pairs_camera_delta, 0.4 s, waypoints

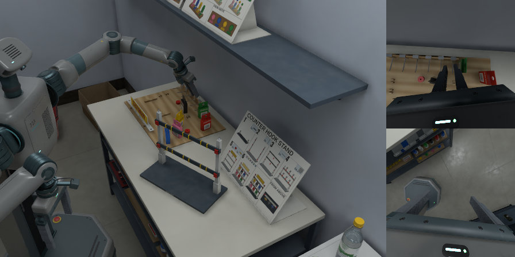R -428 317 1223, 0 80 60, -12 59 -80, 128. L 11 -190 2106, 40 62 68, 62 37 -70, 20. Base. Camera 1999, 0 -80 -60

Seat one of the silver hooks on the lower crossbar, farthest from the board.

R: position x=+0 y=+0 z=+0 | L: position x=+5 y=+20 z=+75 rotation rx=+7.4 ry=+6.7 rz=+6.3 | base forward=+0 left=+0 turn_left=+0.0
